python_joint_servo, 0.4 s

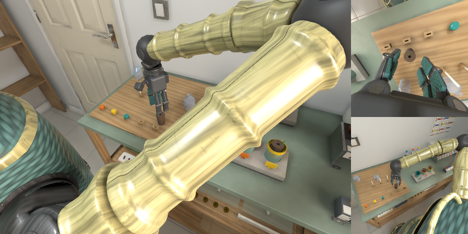R joints 127 29 62 125 113 67 109, 545 -7 120, 1 -1 -100, 43 90 -1, 53. Torso joints 560. Camera 120 -429 627, 56 45 -70, 59 -81 -5
arm.servo_j([2.216, 0.502, 1.089, 2.179, 1.971, 1.176, 1.900])
arm.gripper.move(0.053)
torso.move(0.560)

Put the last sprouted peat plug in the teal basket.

arm.servo_j([2.212, 0.502, 1.086, 2.180, 1.966, 1.172, 1.901])
